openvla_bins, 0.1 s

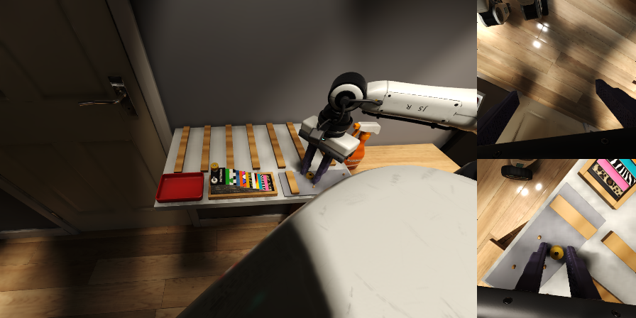R 214 46 561, 0 69 72, -60 -58 55, 32. L -404 130 156, 0 70 72, -76 47 -45, 128. Base. Head -40 46. Camera 457, 0 -70 -72

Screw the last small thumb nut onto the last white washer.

128 128 128 128 128 128 27 128 128 128 128 128 128 255 128 128 128 128 128
